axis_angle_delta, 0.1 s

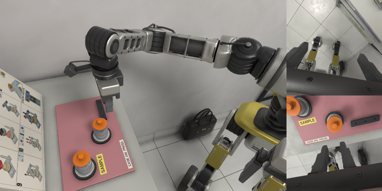R 402 -473 178, 0 0 -100, -52 -86 0, 26. L 403 -27 251, 0 0 -100, 0 -100 0, 110. Base. Camera 666 -169 620, -59 -39 -71, -61 79 7

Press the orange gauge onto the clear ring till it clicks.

done
